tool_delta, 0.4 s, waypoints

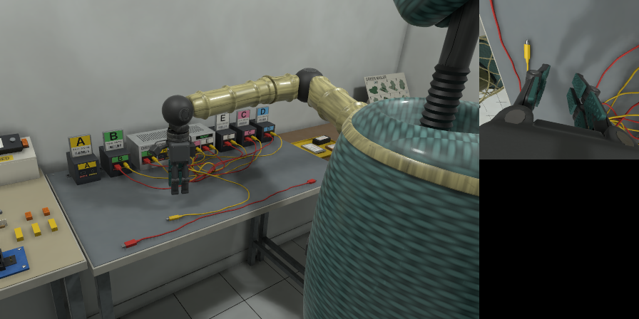R -156 525 953, 0 100 0, -31 0 95, 44. Base. Camera 598, 2 41 91, 100 -6 0

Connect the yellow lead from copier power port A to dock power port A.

R506429510501500465500 B500500500
